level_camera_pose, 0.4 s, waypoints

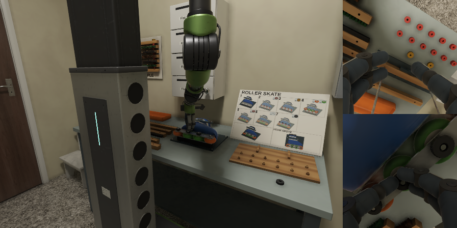R 86 339 952, -1 100 1, 24 1 -97, 5, tips 0 -10 142, 12 5 143, -12 18 146. L -421 147 1176, 0 100 0, -98 0 20, 28, tips 0 23 146, 12 -22 146, -12 -22 146. Base. Camera 426, -1 26 97, 100 3 0
R522585488499600501524501403005t500500500i500500500m500500500 L395537544500600500402500520028t500500500i500500500m500500500 B500500500

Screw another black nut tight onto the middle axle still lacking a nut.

R520586487499600500523500403031t500487504i500526505m500503501
